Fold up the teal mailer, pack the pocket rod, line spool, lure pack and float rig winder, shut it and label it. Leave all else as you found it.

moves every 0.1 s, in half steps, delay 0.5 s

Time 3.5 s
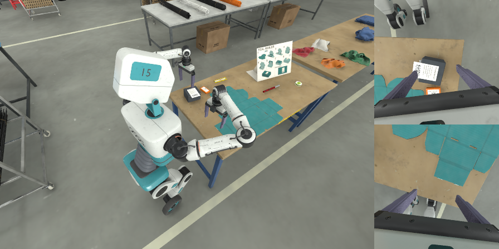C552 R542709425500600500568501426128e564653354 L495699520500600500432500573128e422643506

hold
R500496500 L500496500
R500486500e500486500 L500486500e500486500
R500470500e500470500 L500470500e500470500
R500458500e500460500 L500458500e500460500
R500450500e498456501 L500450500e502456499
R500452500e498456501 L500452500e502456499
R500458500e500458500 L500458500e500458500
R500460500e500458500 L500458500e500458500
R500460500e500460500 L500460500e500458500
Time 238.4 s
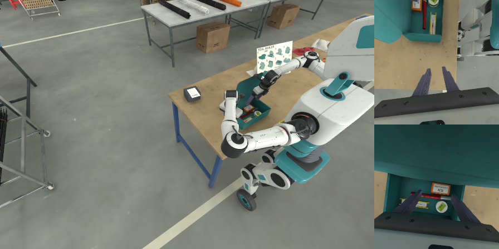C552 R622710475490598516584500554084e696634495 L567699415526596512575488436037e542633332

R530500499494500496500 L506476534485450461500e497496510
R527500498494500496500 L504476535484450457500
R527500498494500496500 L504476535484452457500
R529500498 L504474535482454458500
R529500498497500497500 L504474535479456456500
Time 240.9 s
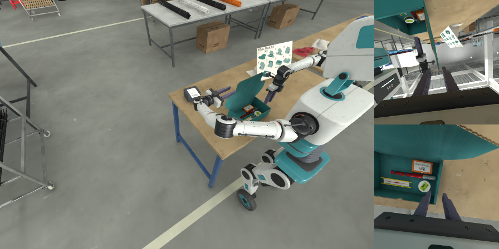C552 R650710474500600500584500554038e721634498 L571666458585500553447495584037e538637357

hold
L502500499
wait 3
R501522497 L515500511490500495500
R500542496500502500500 L531500525483502489500
R501544497 L542500533488502492500
R502540499 L549502533
R500538500 L550500530
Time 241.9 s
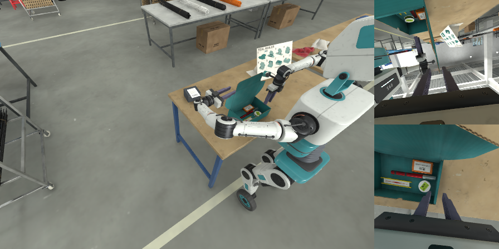C552 R650710474500600500584500554038e721634498 L571666458584500554447495584037e538637357

R500536500 L547500527
R500524500 L528500517
hold
L500500500
hold
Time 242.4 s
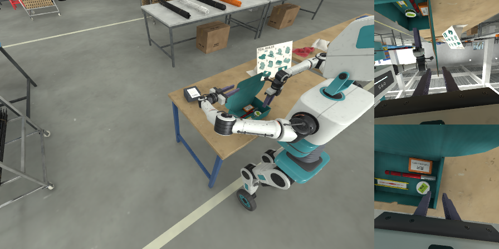C552 R650720473500600500585500553038e720640498 L581666465585500553447504585037e538637362

hold
R500500500500500500462 L500500500500500500463
hold
hold
hold
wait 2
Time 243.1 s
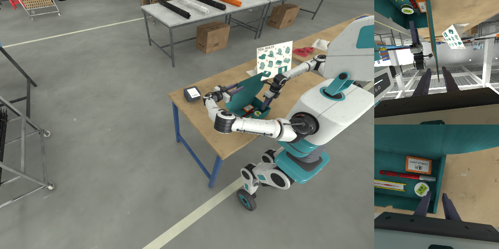C552 R650724473500600500585500553038e719642498 L586666468585500553447504585037e539637364

hold
hold
L497502503520500514500
L495502508542500527500e500508506
L493506511548500531500e500510513
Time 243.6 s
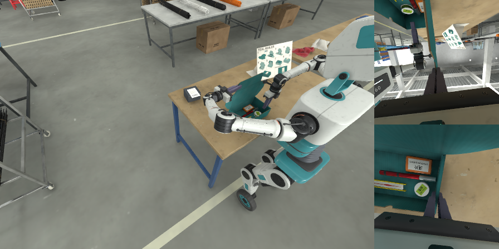C552 R650724473500600500585500553009e719642498 L586666468585500553447504585002e539637364

L492510514550498530500e500516506
R502500499 L490516514551498532500e499522509
L490520514551498534500e504520509
L492524512551498532500e502520510
L493526509551498532500
L497526503551498532500
